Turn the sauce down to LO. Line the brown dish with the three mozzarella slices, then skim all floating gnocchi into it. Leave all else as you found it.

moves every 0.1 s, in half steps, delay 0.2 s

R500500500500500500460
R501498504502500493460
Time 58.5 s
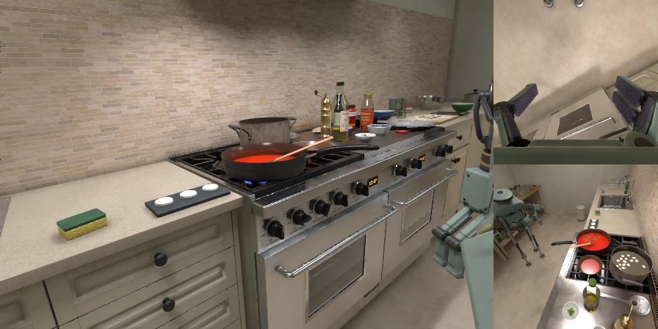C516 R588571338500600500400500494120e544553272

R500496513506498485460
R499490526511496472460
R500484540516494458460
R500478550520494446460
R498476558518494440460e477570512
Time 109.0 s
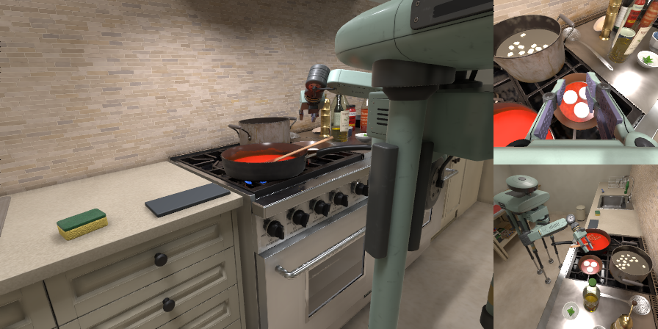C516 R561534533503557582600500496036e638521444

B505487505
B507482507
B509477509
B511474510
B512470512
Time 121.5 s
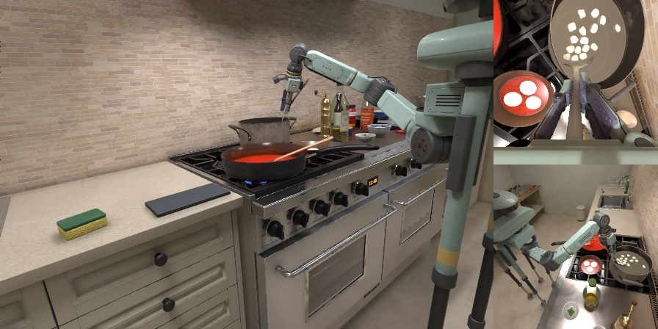C516 R544528569480592532498467594013e632516528

R468510477490536527500
R466512478490536527500
R466510481492536526500
R466512488492534526500
R468512497493532528500e497528510
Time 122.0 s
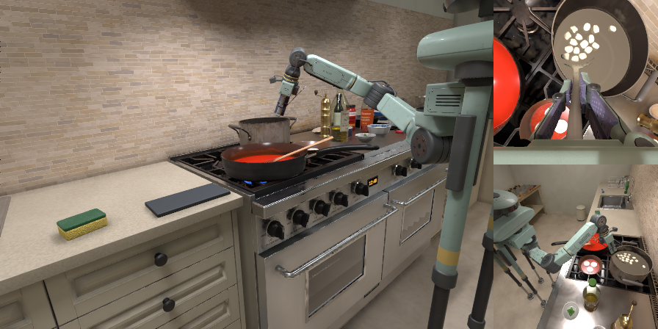C516 R535531563469589533535478591013e632519530

R469514505493532528500
R470514510493532528500
R475514513493532528500
R480514517495532526500
R485514516498530524500
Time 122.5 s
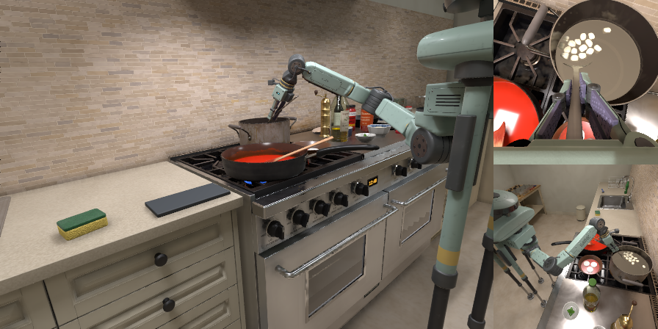C516 R527535564459583538564496577013e632525532

R486514515501526522500
R489516516506518515500
R493516518513512510500
R497516517516510505500
R502516516521508505500
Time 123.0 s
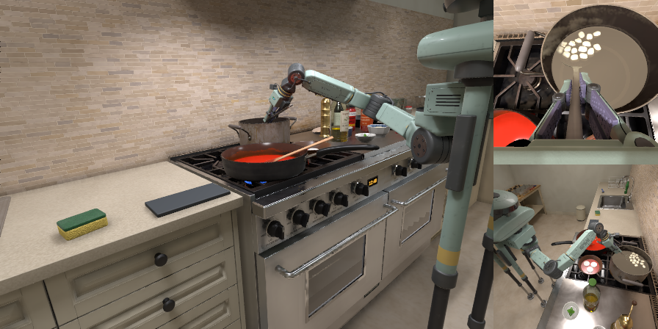C516 R523539569454573550579508561013e634531533

R509514516526500501500
R514510515529494499500
R518498511529490499500
R522488509529488499500
R519470506520492503500
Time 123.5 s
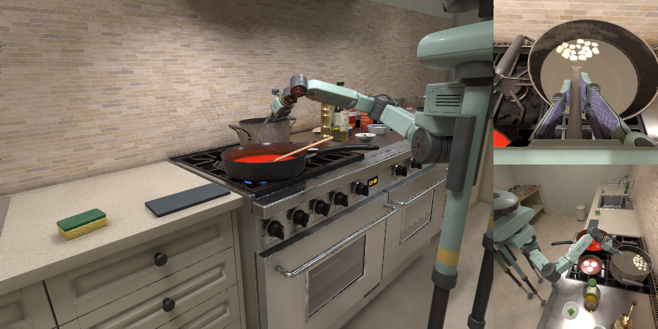C516 R525542572454561564579497561013e638532534

R515454504512496509500
R510440500505498514500
R512440499501500514500
R509450496500502513500
R506470495499502508500
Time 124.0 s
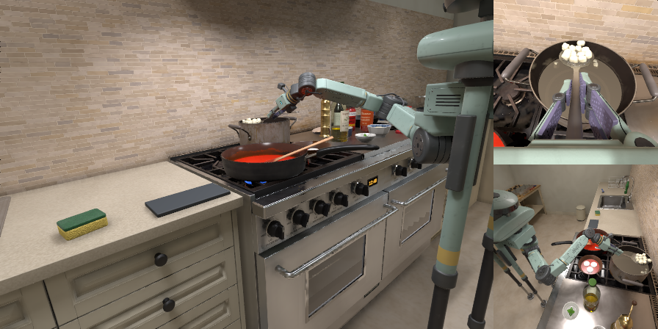C516 R529532573447550568576494564013e646532533

R503486498
R503492500
R501496502501500502500
R500498500
hold
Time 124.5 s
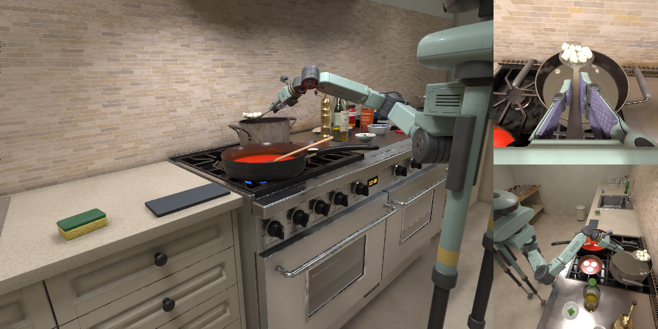C516 R530526573445549568577498564013e647530533

hold
hold
hold
hold
hold
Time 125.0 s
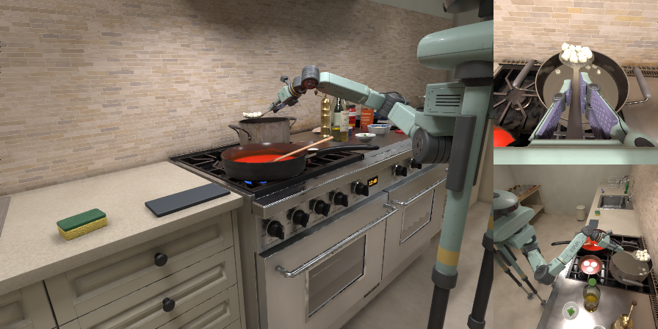C516 R530526573445549568577498564013e647530533

hold
hold
hold
hold
hold
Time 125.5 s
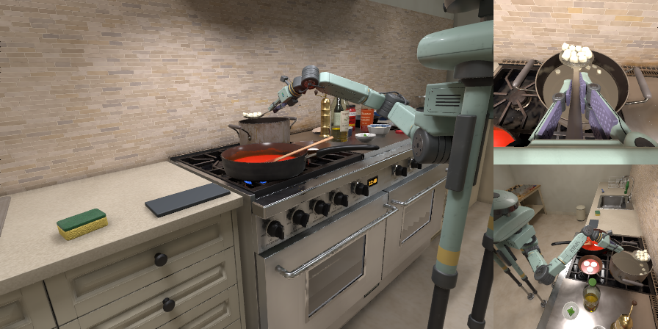C516 R530526573445549568577498564013e647530533

hold
hold
hold
hold
hold
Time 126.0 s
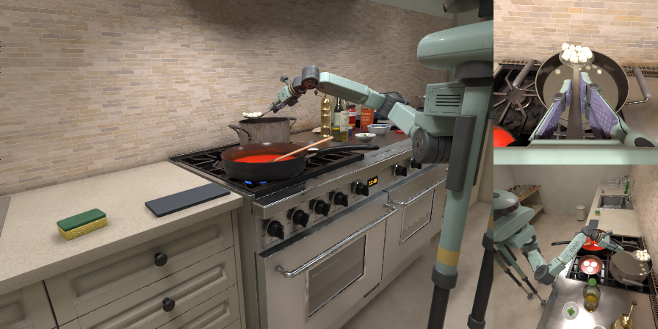C516 R530526573445549568577498564013e647530533

hold
hold
hold
R512498493501496502500
R529498486501490502500
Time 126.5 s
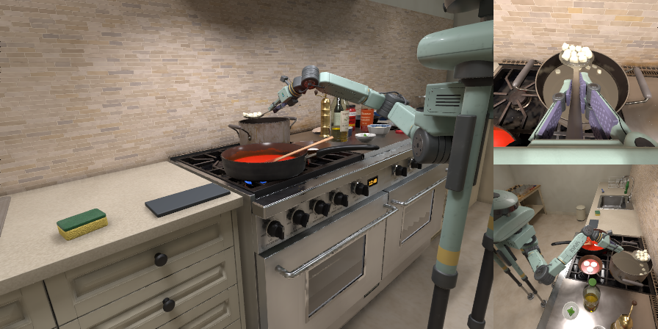C516 R530526573445549568577498564013e647530533

R555496474501484502500
R575496464501478502500
R589496456501472502500
R595498454501468502500
R599500452500466500500
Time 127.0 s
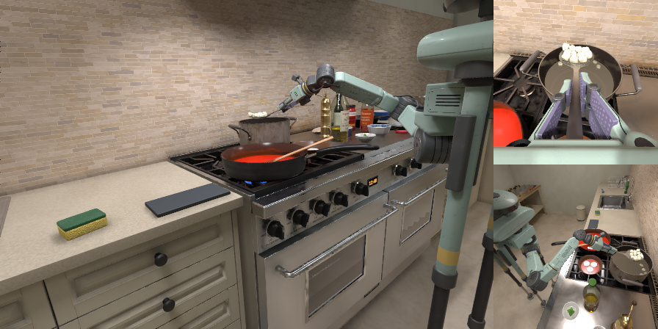C516 R542526567436548560568498573013e660535531

R600502451502466499500
R599500452503466500500
R597502453501466502500
R593504454498468501500e555570460
R583508454496470501500e541566465
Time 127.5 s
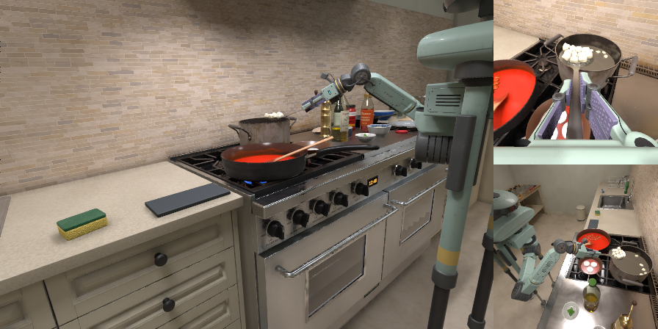C516 R568526554421548539543498590013e686549522

R570518450494476502500e534564465
R555528447488482504500
R542538442484488505500
R533546441481490504500
R530550440481492504500
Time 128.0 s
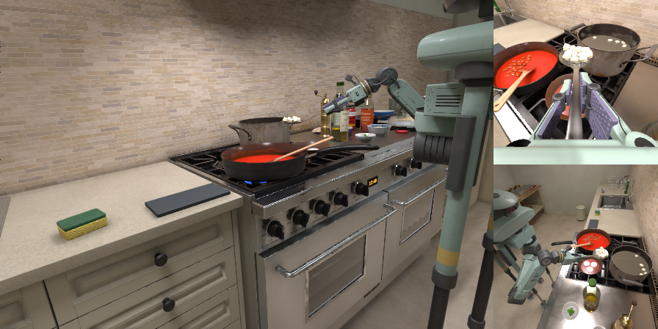C516 R587531541414548518523504597013e697566512

R529550441478494504500
R527546445474496505500
R521538455468500507500
R515526469456506508500
R507512482446510508500
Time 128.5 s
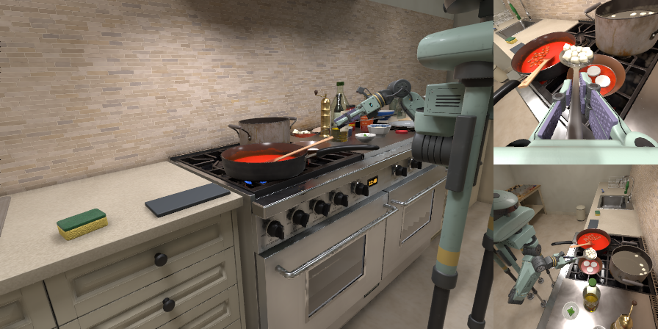C516 R594543526412547504517524595013e702582502

R502502493439514508500
R502498499439516508500
R501498502437518509500
R501498502439518508500
R502498503442516508500
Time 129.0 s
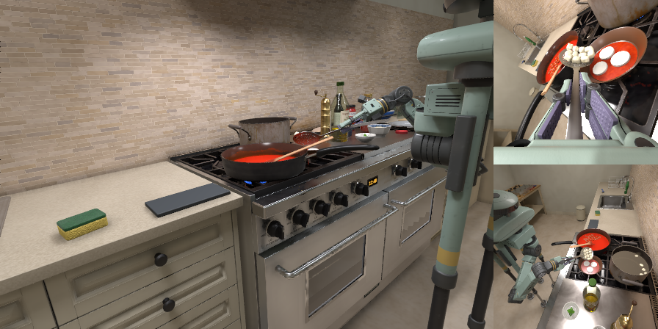C516 R596545523409540492524568569013e703587497

R504496509446516508500
R506496515448514506500
R506496518452514506500
R506498518455514506500
R509498518455514506500
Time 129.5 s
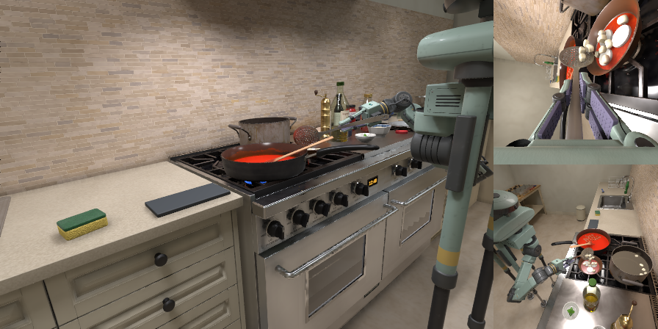C516 R596545525405529487526594523013e705590493

R509498518456512505500
R507498517461510504500
R504498512471508504500
R503498508482506503500
R500498503491502502500
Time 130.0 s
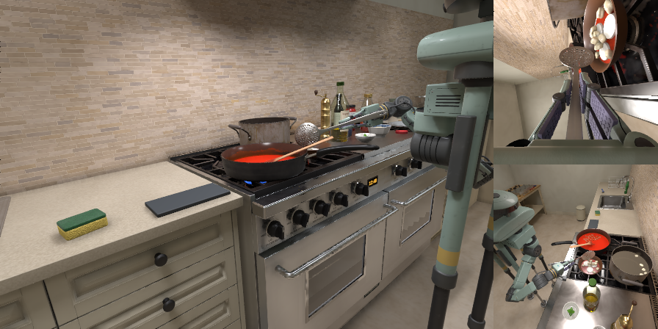C516 R598544530403521488523596484013e707590489

R501500502496502501500
R500500500
R500500500498500501500
hold
hold
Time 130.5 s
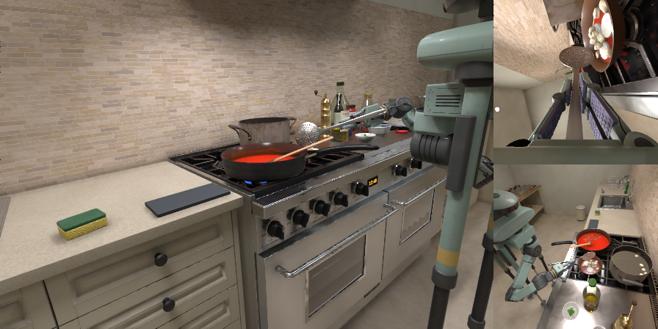C516 R598544531403520489522595477013e707590488

R496488505507496500500
R490474513518490497500
R477454527530480493500
R463440537537474490500
R445430546542472489500
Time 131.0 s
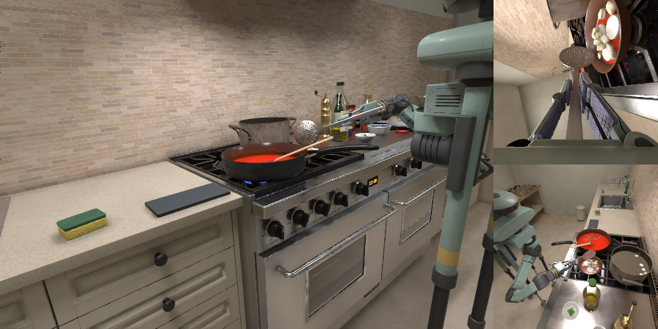C516 R597541532404523485525596486013e706587492

R431430551544472489500
R425432553544472492500
R418434554544472492500
R413442554541474492500
R407446556542474489500
